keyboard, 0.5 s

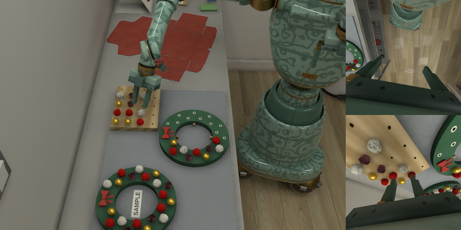R -121 1010 985, -22 91 -36, 86 0 -51, 37. L 521 793 936, 0 100 0, 96 0 -28, 110. Base. Camera 1105, 0 74 67, 100 0 0

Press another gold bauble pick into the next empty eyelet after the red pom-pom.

R> a76 f8 w38 e3
